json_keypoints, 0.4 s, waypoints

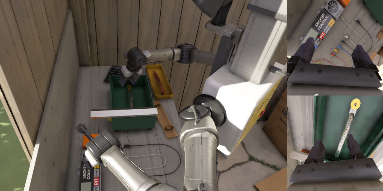R 526 68 184, 26 7 -96, -27 -95 -15, 56. L 239 482 249, 40 -23 -89, -20 -97 16, 94. Base. Camera -161 768 965, 47 -58 -66, -74 -67 6
{"right": {"points": [494.8, 59.1, 299.5, 536.7, 104.2, 189.7, 516.2, 31.9, 178.5]}, "left": {"points": [191.0, 509.9, 355.5, 227.7, 427.4, 258.1, 250.5, 537.6, 239.9]}, "base": [0.0, 0.0, 0.000]}

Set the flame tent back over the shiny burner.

{"right": {"points": [457.7, 89.6, 300.1, 491.5, 147.0, 192.8, 498.6, 69.1, 182.3]}}
